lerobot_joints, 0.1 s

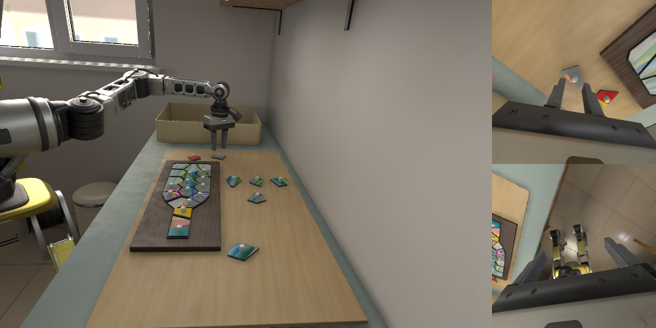R joints 155 29 -110 93 -35 103 -120, 320 -118 331, 0 0 -100, 0 -100 0, 110. L joints 75 132 -80 89 -80 89 -49, 72 667 55, 0 0 -100, -11 -99 0, 33. Torso joints 223. Base. Camera 856 -6 431, -63 67 -39, 70 71 7
{"right_j1.pos": 154.8, "right_j2.pos": 29.2, "right_j3.pos": -110.3, "right_j4.pos": 92.6, "right_j5.pos": -34.6, "right_j6.pos": 103.4, "right_j7.pos": -120.3, "right_grip.pos": 100, "left_j1.pos": 74.9, "left_j2.pos": 131.7, "left_j3.pos": -80.4, "left_j4.pos": 88.5, "left_j5.pos": -80.1, "left_j6.pos": 88.7, "left_j7.pos": -48.9, "left_grip.pos": 30, "t1.pos": 223.4, "forward.pos": 0.0, "left.pos": 0.0, "turn_left.pos": 0.0}

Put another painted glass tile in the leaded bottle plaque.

{"right_j1.pos": 154.8, "right_j2.pos": 29.2, "right_j3.pos": -110.3, "right_j4.pos": 92.6, "right_j5.pos": -34.6, "right_j6.pos": 103.4, "right_j7.pos": -120.3, "right_grip.pos": 100, "left_j1.pos": 75.2, "left_j2.pos": 131.5, "left_j3.pos": -81.6, "left_j4.pos": 88.7, "left_j5.pos": -80.3, "left_j6.pos": 87.6, "left_j7.pos": -48.8, "left_grip.pos": 30, "t1.pos": 223.4, "forward.pos": 0.0, "left.pos": 0.0, "turn_left.pos": 0.0}
